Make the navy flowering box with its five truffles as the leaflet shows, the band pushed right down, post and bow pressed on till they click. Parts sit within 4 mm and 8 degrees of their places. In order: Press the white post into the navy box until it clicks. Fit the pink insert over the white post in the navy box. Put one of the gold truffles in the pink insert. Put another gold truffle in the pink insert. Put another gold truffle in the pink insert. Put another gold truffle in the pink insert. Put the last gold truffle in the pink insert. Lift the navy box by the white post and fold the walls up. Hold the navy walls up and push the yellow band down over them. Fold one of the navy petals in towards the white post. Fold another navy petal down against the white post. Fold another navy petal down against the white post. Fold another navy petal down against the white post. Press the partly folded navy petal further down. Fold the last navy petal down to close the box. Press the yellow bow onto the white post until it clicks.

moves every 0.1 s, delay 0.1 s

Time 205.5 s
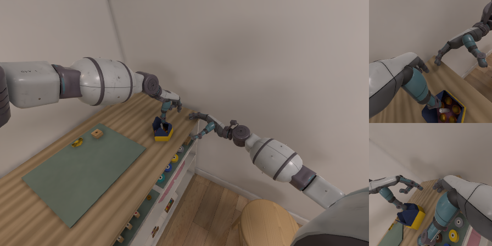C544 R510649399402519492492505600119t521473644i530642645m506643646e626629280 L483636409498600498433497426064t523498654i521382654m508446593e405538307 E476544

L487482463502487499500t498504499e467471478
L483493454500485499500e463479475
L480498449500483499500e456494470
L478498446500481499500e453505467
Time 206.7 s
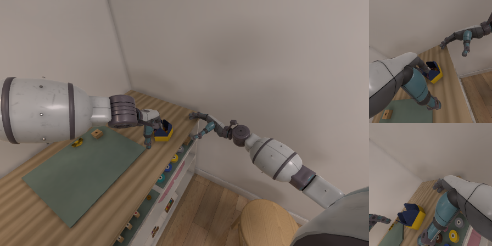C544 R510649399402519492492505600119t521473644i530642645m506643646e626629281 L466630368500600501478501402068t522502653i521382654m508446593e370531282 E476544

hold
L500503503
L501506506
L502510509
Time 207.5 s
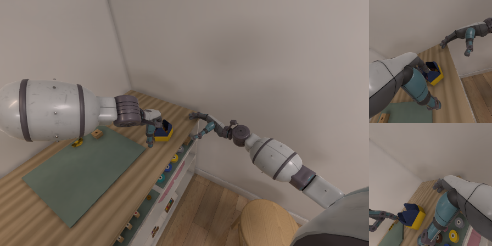C544 R510649399402519492492505600119t521473644i530642645m506643646e626629281 L466634373499600501478501402068t522502653i521381654m508446593e372534285 E476544

L500516510
L500519506i500502501
L500521502
L499518500
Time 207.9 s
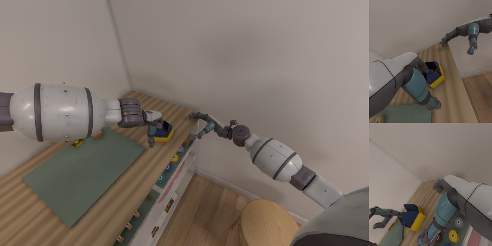C544 R510650399402519492492505600119t521473644i530642645m506643646e626629281 L466639377499600501478500402069t522502653i521380654m508446593e375537287 E476544

L500513500
L500508500i501503500
L500503500499500500500
L500495500i500502500
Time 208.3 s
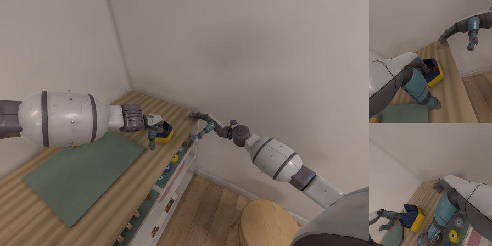C544 R510649399402519492492505600119t521473644i530642645m506643646e626629281 L466645377500600501478501402068t522502653i521382655m508446593e375542288 E476544

L500488499e500489499
L500478498e498482497
L499470500500499500500i500499500e497478496
L497471510500495500500e503481501
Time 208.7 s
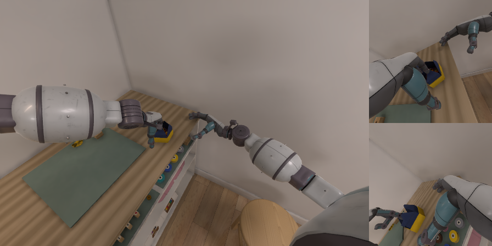C544 R510650399402519492492505600119t521473644i530642645m506643646e626629281 L466639377500600500478500402067t522502653i521384655m508446593e375538288 E476544

L495475524500491500500i500498500e509486507
L493485543500486500500e519494516
L490495557500482500500e528503524
L489498565500479501500e535508528
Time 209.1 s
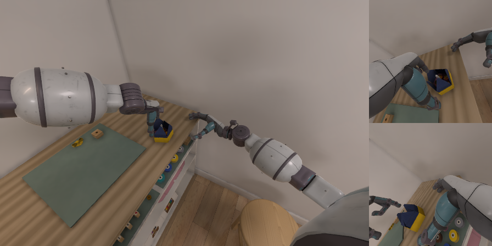C544 R510650399402519492492505600119t521473644i530642645m506643646e626629281 L464630388500600500492500400068t522502653i521382655m508446593e378533290 E476544

L488499565500478501500e538511528
L489500560501480501500e539513527
L490502553501483501500e538513524
L493503537502488501500e529511518
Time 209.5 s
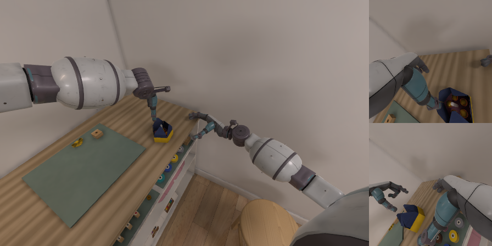C544 R510650399402519492492505600119t521473644i530642645m506643646e626629281 L460630413500600499520499402068t522502653i521381655m508446593e393537301 E476544

L496503522502492501500e518507510
L498502509
hold
hold
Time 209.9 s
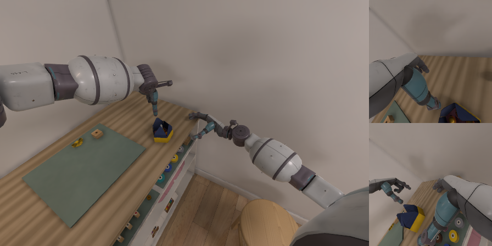C544 R510650399402519492492505600119t521473644i530642645m506643646e626629281 L458631421500600500530500405068t522502653i521381655m508446593e401540306 E476544

hold
L500501500500500500500
L501502499
L502503497
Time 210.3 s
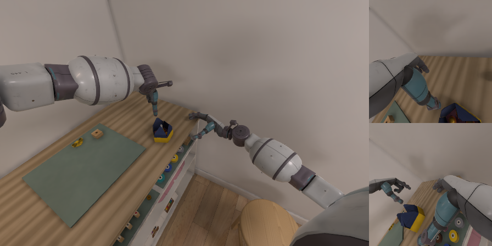C544 R510650399402519492492505600119t521473644i530642645m506643646e626629281 L458631421500600500530500405068t522502653i521381655m508446593e401540306 E476544

L505505494
L506508491
L508509488
L508508486
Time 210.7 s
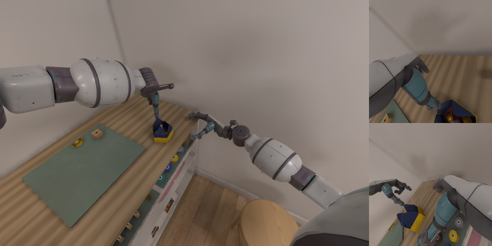C544 R510650399402519492492505600119t521473644i530642645m506643646e626629281 L460633418500600500530500405068t522502653i521381655m508446593e401541305 E476544

L508510487
L507515489e500503500
L504519493
L502520497
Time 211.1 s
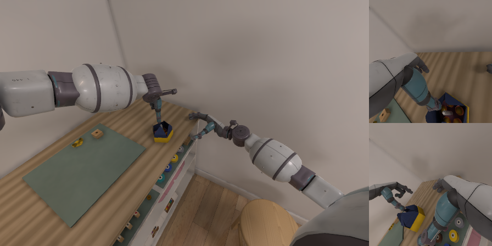C544 R510650399402519492492505600119t521473644i530642645m506643646e626629281 L463637414500600500530500405070t521503653i521381655m508446593e400542305 E476544

L501520499
L501516499
L501512499
L500508500
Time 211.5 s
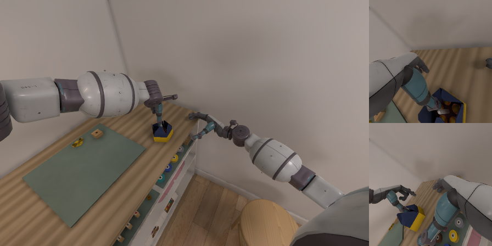C544 R510650399402519492492505600119t521473644i530642645m506643646e626629281 L464643413500600499530499405069t521503653i521381655m508446593e401546305 E476544

L500502500t500499500
L500496500e499494500
L500485501e498488499
L499473502e497482498
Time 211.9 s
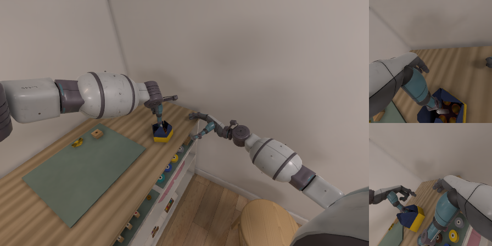C544 R510650399402519492492505600119t521473644i530642645m506643646e626629281 L464643413500600500530500405068t521502653i521381655m508446593e401546305 E476544

L503467498500497500500e498480498
L511471489500493500500e501481500
L523481475500488500500e505485502
L534489463500484501500t500501500e513488506
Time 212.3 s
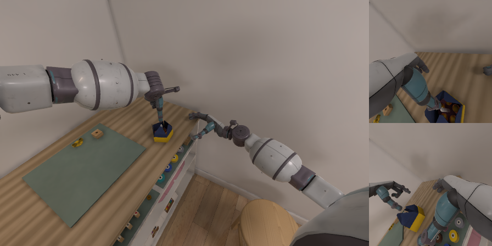C544 R510650399402519492492505600119t521473644i530642645m506643646e626629281 L466632410500600501536500407068t521502653i521381655m508446593e400539305 E476544

L542495454499481501500e520491509
L545498451499479501500e526495512
L542499453499479501500e527499512
L539500456499481500500e528502512
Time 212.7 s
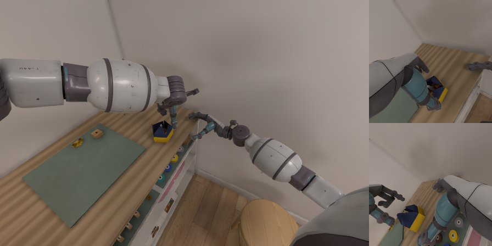C544 R510650399402519491492505600119t521473644i530642645m506643646e626629281 L482630392500600501559501419069t521503653i521381655m508446593e406535308 E476544

L531502465499485501500e525503510
L520504477498490501500e520504508
L510504489498495501500
L503501497
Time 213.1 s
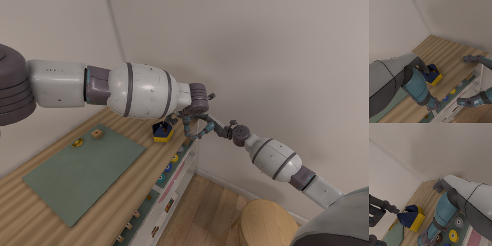C544 R510650399402519492492505600119t521473644i530642645m506643646e625629281 L492630380500600501573501431069t521503653i521382655m508446593e415536311 E476544

L501500499
hold
hold
L498503500
L496507501
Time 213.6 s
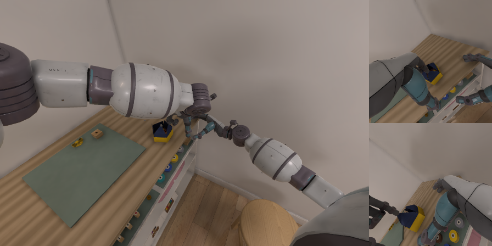C544 R510650399402519492492505600119t521473644i530642645m506643646e626629281 L493631379500600500573500432069t521503653i521382655m508446593e416536312 E476544

L492509502
L489509504
L487509505
L487509505
